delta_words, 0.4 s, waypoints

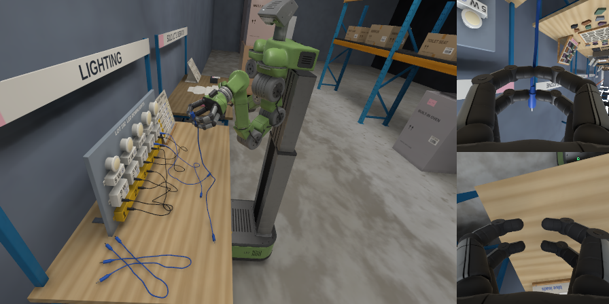R 11 717 1651, 0 100 0, -17 0 -99, 22, tips 18 -19 131, 18 19 131, -18 19 131, -18 -20 131. L -88 327 681, -60 45 -66, 74 0 -67, 0, tips 19 7 131, 18 -5 131, -18 -11 129, -18 11 129. Base. Camera 1636, 5 54 84, 100 -10 0

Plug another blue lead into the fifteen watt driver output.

R right 0 close 1t500500500i500500500m500501500r500500500 L left 62 down 124 away 85 tipaway 12 cw 16 tipright 15 open 1t500485489i500523482m500521487r500479487 B500500500
